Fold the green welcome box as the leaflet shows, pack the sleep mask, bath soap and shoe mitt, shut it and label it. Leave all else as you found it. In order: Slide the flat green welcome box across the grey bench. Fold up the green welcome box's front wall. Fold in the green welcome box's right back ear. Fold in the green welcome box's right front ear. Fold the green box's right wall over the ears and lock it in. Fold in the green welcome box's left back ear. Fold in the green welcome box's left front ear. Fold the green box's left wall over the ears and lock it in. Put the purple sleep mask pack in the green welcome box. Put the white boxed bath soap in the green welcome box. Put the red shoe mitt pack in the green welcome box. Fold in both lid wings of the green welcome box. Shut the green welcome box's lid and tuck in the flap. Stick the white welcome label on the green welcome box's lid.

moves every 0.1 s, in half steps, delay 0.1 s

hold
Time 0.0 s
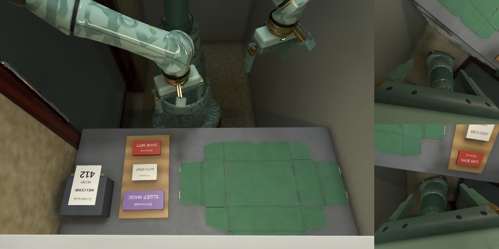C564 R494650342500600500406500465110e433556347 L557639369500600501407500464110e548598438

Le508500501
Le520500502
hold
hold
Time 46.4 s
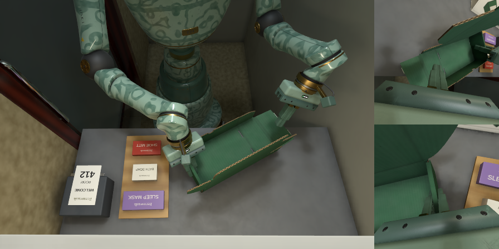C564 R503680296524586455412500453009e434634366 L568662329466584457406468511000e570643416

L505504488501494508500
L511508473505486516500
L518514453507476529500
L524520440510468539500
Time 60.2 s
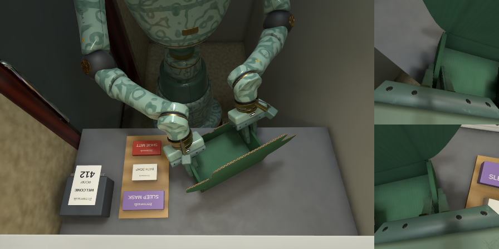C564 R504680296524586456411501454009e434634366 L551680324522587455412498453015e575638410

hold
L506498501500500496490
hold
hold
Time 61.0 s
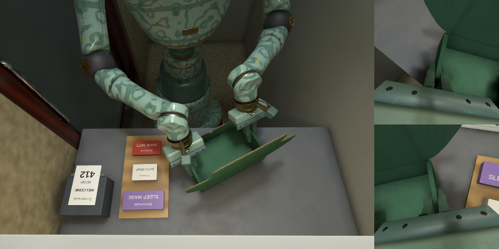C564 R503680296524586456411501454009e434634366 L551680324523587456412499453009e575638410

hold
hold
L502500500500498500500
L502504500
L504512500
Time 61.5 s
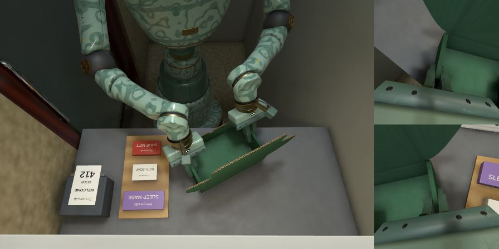C564 R503680296524586456411501454009e434634366 L551680324523587456412499453009e575638410

L504518498
L504524498
L504532498
L504534498
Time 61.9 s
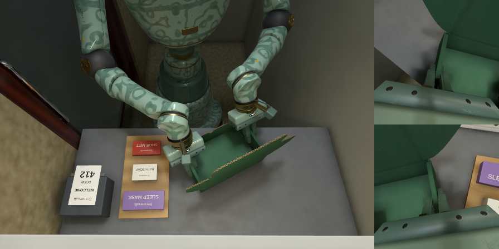C564 R503680296523586455411500454009e435634366 L551681324523586455411500454009e575638410

L504536500
L504534500
hold
hold
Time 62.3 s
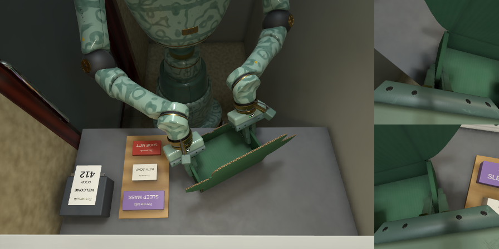C564 R503680296523586455411500454009e434634366 L551682324523586455411500454009e575638411

hold
R496506502 L502526502 B501501500
R494506503 L498526502 B502502500
R490506503 L494528503 B503504499
R487506505 L491528505 B504506499
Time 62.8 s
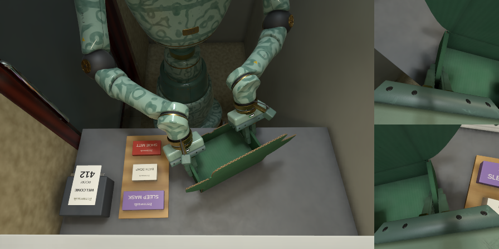C564 R503680296523586455411500454009e434634366 L551682324523586455412500453009e575638410

R483506506 L487526507 B505507499
R481506506 L485526509 B506509499
R479506508 L483526510 B506510498
R477506508502498500500 L481528510 B507511498
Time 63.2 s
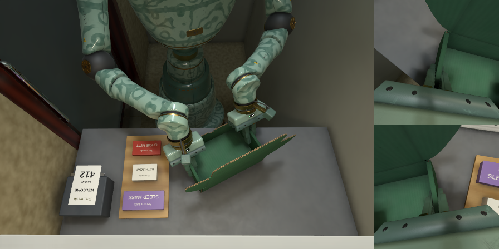C564 R503680296523586455411500454009e434635366 L551682324523586455411500454009e577639410

R475506510 L479528512502496500500e488504501 B508511498
R473506510 L477528514 B509512498
R473506510502498502500 L475526514 B509513498
R473506510 L475526514 B509513498
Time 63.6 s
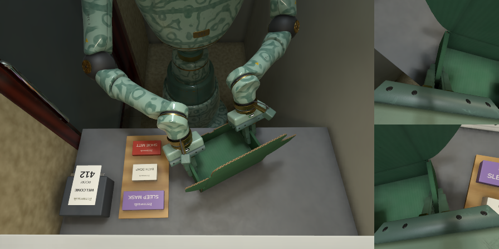C564 R503680296523586455411500455009e434635366 L551682324523586455412499453009e580640407

R473506510 L475526514 B509513498
R473506510502498500500 L477526514504496500500 B509512498
R475506508 L479526512 B508511498
R475506508 L479526512 B507511498
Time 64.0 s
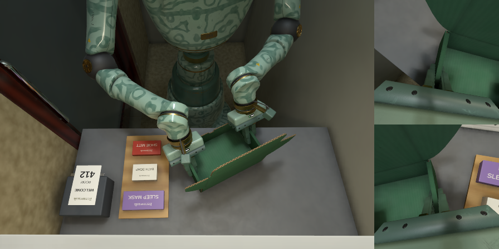C564 R503680296523586455411500455009e434635367 L551682324523586455412500453009e582642406

R477506506502498502500 L481526510 B507511498
R479506506 L483526510 B507509499
R483506506 L485526509 B505507499
R486506503502498500500 L489526507 B504506499
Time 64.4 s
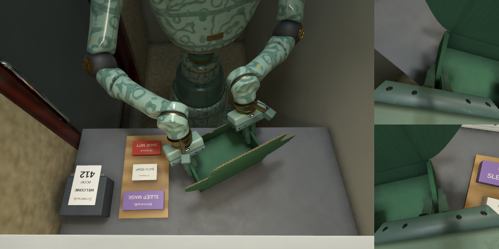C564 R503680296523586455411500455009e435635367 L551682324523586455411500454009e583643404

R488506503 L491526505 B503505499
R492506501 L496526504 B502503500
hold
L502526502
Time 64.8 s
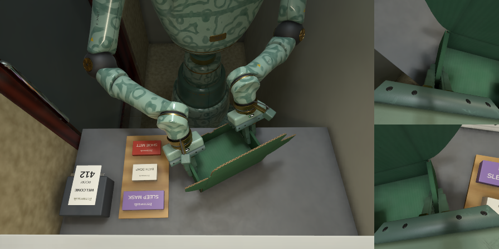C564 R503680296523586455411500455009e435635367 L551682324523586455411500454009e584643403

R498506500
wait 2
R500502498500500500500 L500500498500500500500
Le483508512
Le470512519
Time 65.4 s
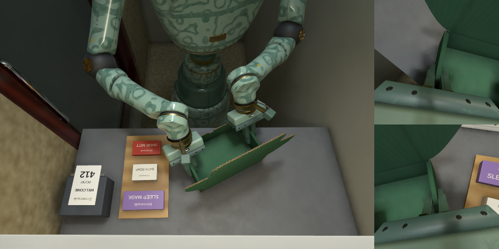C564 R503680296523586455411500455009e435635367 L551682324523586455411500454009e584643404

hold
hold
hold
R500500502500502500500 L502496500
R496498504500506500500 L500492498
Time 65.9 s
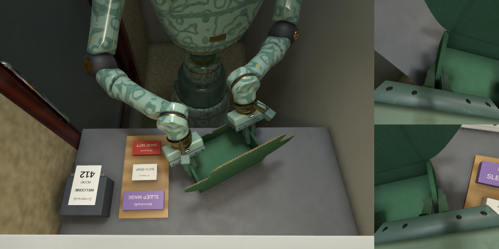C564 R503680296523586455411500455009e435635367 L551682324523586455411499454009e581645406

R492498503500510500500 L501488492500504500500
R487498505500516500500 L501486484500510500500
R486500505500518502500 L502490476500516502500
R487502505498518502500 L501494472498518502500
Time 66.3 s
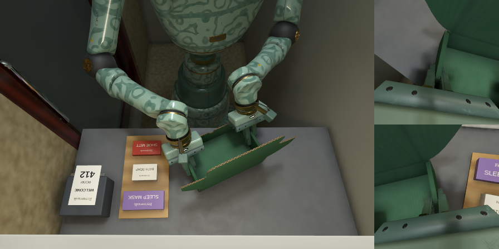C564 R502680297521586454408502461009e434636368 L551680322522586454409501459009e581644404

R489504505498514502500 L500496476498514502500
R492502503500510504517 L499496484500510504517
R496502502
hold
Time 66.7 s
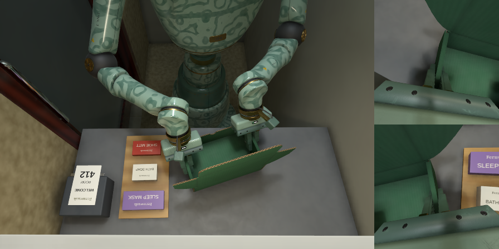C564 R499680298516587453404501471013e435637370 L551680317516586452405501470013e584641401

hold
R500496502 L500498502
R500480502 L500480502
R500458500500498500505 L500458502500502500503
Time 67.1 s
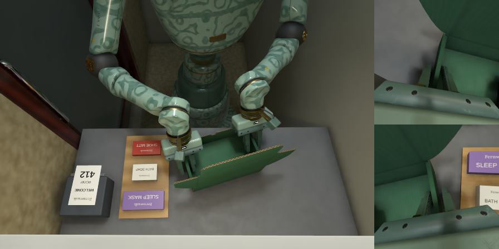C564 R499680298515587452404500471026e435637370 L551679317515586452405500470026e585642401

R492432495502492502500 L500426500500508498500
R483418490503484506510 L504402500502518498500
R466446481507466515500 L510410499506536499500
R452484472510450521508 L516428495510554497503e537476473
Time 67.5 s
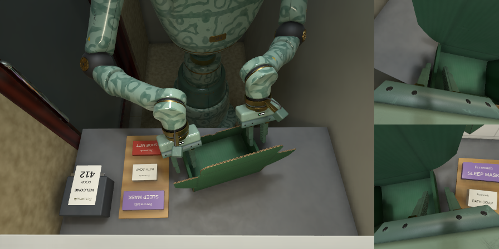C564 R497667297516587454406499465039e433633366 L552664317512587452403500477029e584641399

R447506467512444523500 L521440494513562495500e545468468
R445512467512444523509 L521446494511562495500
R443512467512444523500 L518448496511562495500
R443510469512442523508 L518450498513564495503
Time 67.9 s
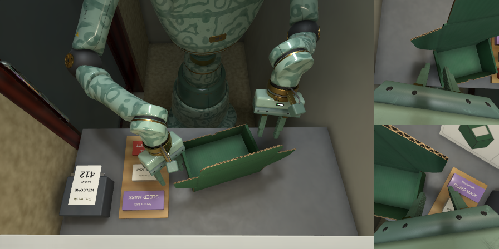C564 R486666290516593468429489431056e428624360 L556650315494590457402503520032e592634393

R445510469512442525500 L520450496512562497500
R447512467512444525508 L519452494512560497500
R447510467510446523500 L519454490511562495500
R448510471510448521503 L520458480510562497500
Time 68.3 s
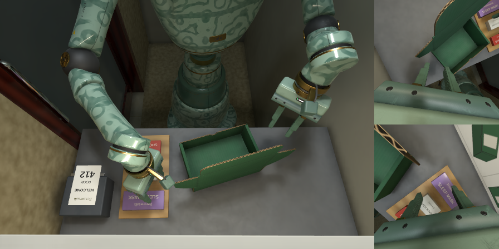C564 R474669282509598483468487406072e431618353 L560640314480594472423502564035e598624385

R460508478508458517500 L519468464512560497500e478432452
R475504486505472513500 L517478449510558497500
R487502493501486506500 L510488455506546497500
R494500497500496502500 L509496467504528496500
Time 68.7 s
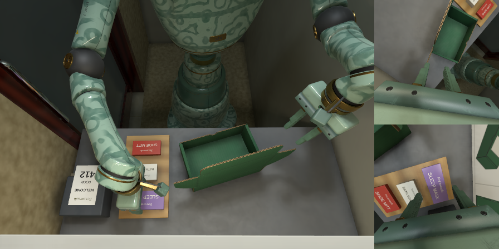C564 R465670277501600491500491400075e436614348 L565633306473596492460496592035e595608375

L503500484500512498500
R502498502
L502500500
L500500500500500500500
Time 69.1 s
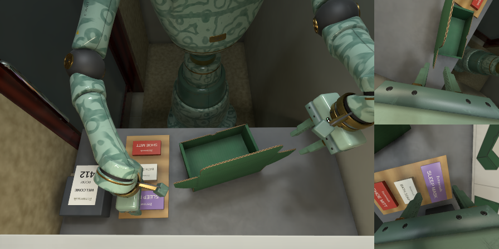C564 R465670276501600491502491400075e436614348 L566632302473596498473495596035e591601371

hold
hold
R500506502
R500514500500500500497
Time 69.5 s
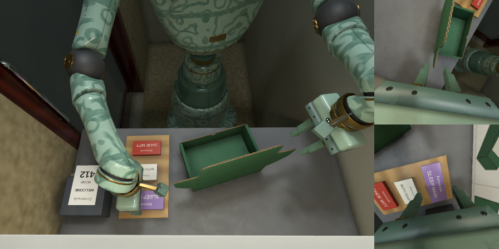C564 R465671276501600491502491400075e436614348 L566632302473596498473495596035e591601371

R500526500
R502534500500500500497
R500538500
R500538500500500502497
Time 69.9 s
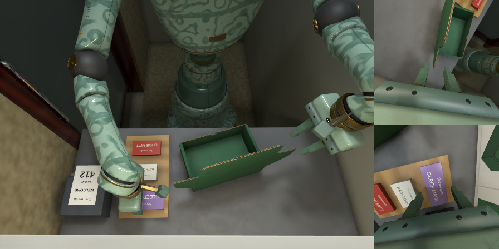C564 R465676276501600491502491400070e438616348 L566632302473596498473495596035e591601371

R502530502
R500518502
R500508500
hold
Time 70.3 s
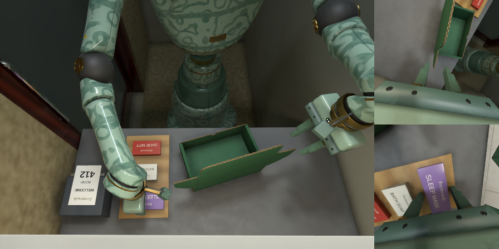C564 R465683276500600491502491400067e441617349 L566632302473596498473495596035e591601371

R500498500
R500498502500500500497
R500498502
R500498500500500500497
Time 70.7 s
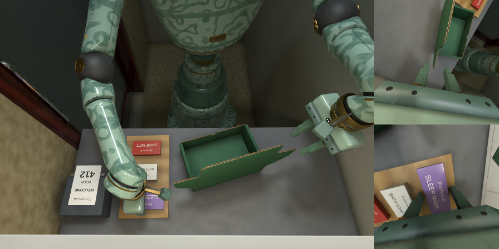C564 R465683276500600491502491400064e441617349 L566632302473596498473495596035e591601371

R500498500
R500500502500500500497
R500500502
R500498500500500500497
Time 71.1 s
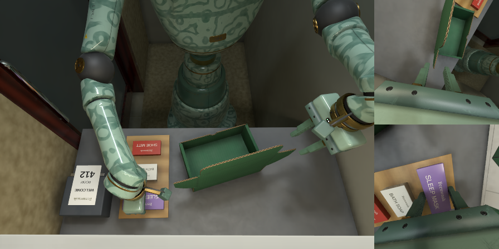C564 R465683276500600491502491400058e441617349 L566632302473596498473495596035e591601371

R500498500
R500498502500500500497
hold
R500498502500500500497
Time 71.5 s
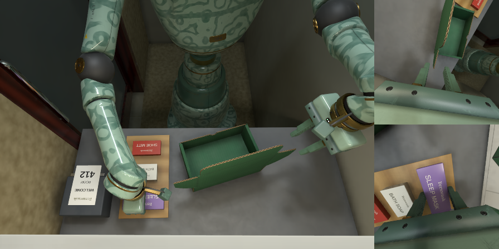C564 R465683276500600491502491400055e441617348 L566632302473596498473495596035e591601371

R500488500500500500497
R500474500500500500497
R500458500500500500497
R500448502
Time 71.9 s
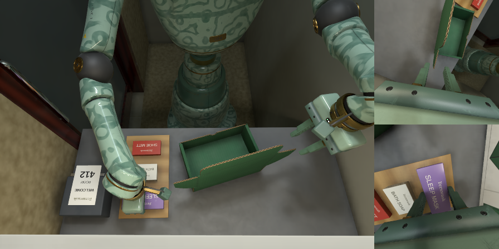C564 R465680276500600491502491400054e440617348 L566632302473596498473495596035e591601371

R500454500500500500497
R500468500
R500484500
R500494502
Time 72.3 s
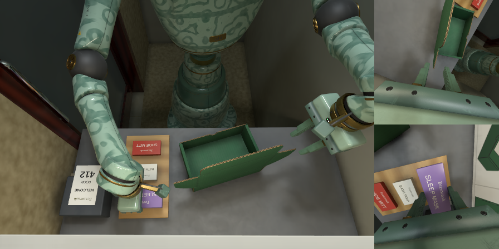C564 R465671276500600491502491400054e438614348 L566632302473596498473495596035e591601371

hold
hold
R507496511500510500500
R518492522500522500500
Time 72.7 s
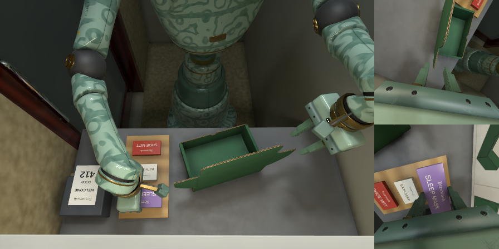C564 R465671276500600491502491400054e437614348 L566632302473596498473495596035e591601371

R529486537500538500500
R540480550498550500500
R543478554500556500500
R545478554500558498500
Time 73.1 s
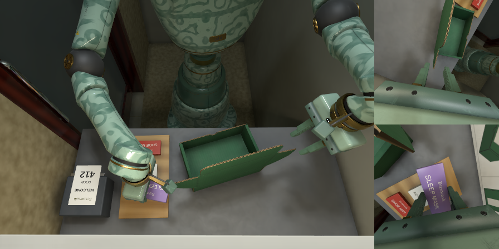C564 R471668284497600491475491404054e434616350 L566632302473596498473494596035e591601371

R551482555500558498500
R555482553500560500500
R564484546502558500500
R579488541502558498500
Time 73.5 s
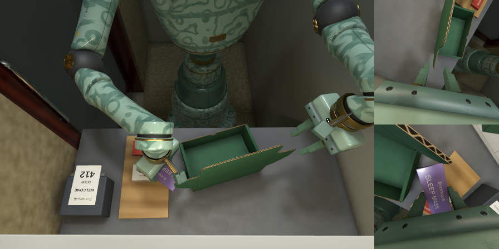C564 R482664296494600492436490424054e434617351 L566632302473596498473495596035e591601371

R592494531500554498500
R600502521500550500500
R591516512500542500500
R576532507500534500500
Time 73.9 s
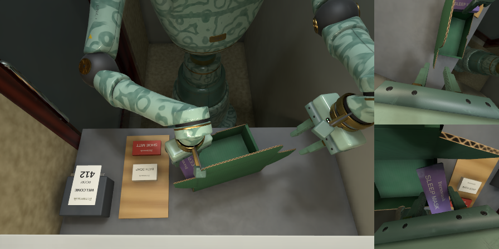C564 R501663303492600496411491456054e447616346 L566632302473596498473495596035e591601371

R544550506500518498500
R516558503498506498500 L500498502
R500554500
R498542500
